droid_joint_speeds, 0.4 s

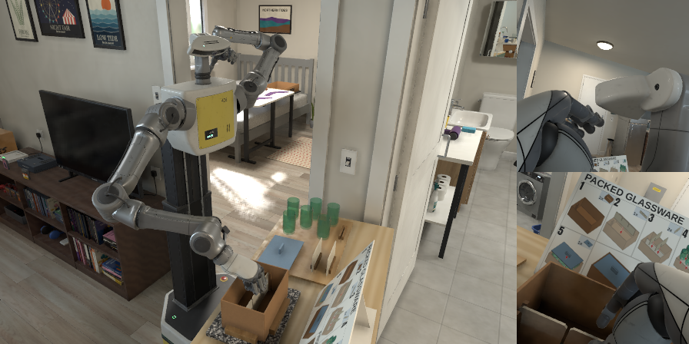R joints 18 59 -32 101 53 -38 26, 644 -381 111, 9 24 -97, 97 19 14, 7, tips 16 34 134, 16 68 135, 7 47 78, -11 44 70. L joints 54 120 74 139 -43 71 -53, 53 91 679, 36 -80 -48, -88 -11 -47, 104, tips 9 10 133, 25 -112 135, 6 -113 135, -11 -113 131. Torso joints 922. Camera 1196 -1059 904, -57 71 -41, 78 63 0

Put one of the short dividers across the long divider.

[0.07, -0.04, 0.02, 0.26, -0.37, -0.31, 0.30, 0.94, 0.000, 0.000, 0.000, 0.000, 0.000, 0.000, 0.000, -0.001, 0.004, 0.000, 0.000, 0.000, 0.00, -0.01, 0.00, 0.00, 0.00, 0.00, 0.00, 0.00, 0.000, 0.000, 0.000, 0.000, 0.000, 0.000, 0.000, 0.000, 0.000, 0.000, 0.000, 0.000, 0.000]
